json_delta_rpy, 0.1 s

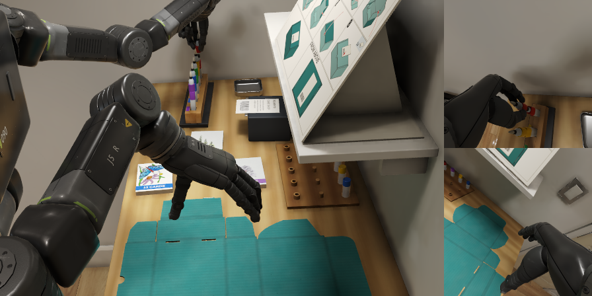R 408 -199 261, 0 0 -100, 100 0 0, 96, tips 15 -12 123, 21 106 124, 4 106 125, -13 107 122, -28 104 102. L 430 715 151, 1 0 -100, 52 -85 0, 11, tips 15 -33 125, 24 -59 126, 6 -58 125, -10 -42 60, -22 -41 54. Base. Camera 384 -882 807, 5 84 -54, 99 -9 -5

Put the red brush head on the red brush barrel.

{"left": {"position": {"x": -0.8, "y": 0.2, "z": -1.3}, "rotation": {"roll": -0.2, "pitch": 0.4, "yaw": 0.0}, "grip": 0.00}}
